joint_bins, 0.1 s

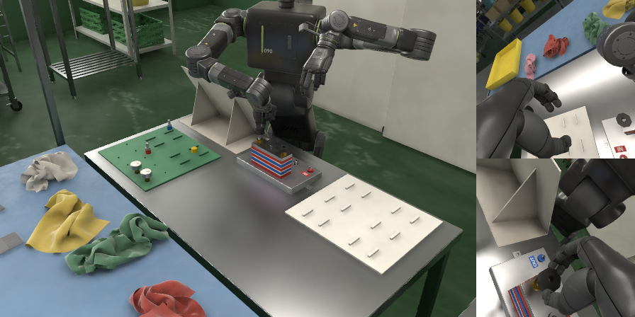R joints 79 1 -92 74 113 -102 -116, 339 40 175, 0 0 -100, -98 -19 0, 30, tips 15 24 124, 24 69 126, 7 68 125, -10 43 56, -22 41 51. L joints 102 68 -78 127 80 -81 50, 399 242 385, 0 0 -100, -98 18 0, 46, tips 15 -16 124, 24 -77 125, 6 -78 125, -10 -40 66, -22 -39 59. Torso joints 381. Base. Camera 1729 618 968, -77 -37 -52, -43 90 -2

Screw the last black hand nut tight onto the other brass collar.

128 128 128 128 128 128 128 40 128 128 128 128 128 128 128 128 128 128 128 128 128 128 128 128 128 128 128 128 128 128 122 128 128 128 128 128 128 128 128 128 128 128 128 128 128 128 128 128 128 128
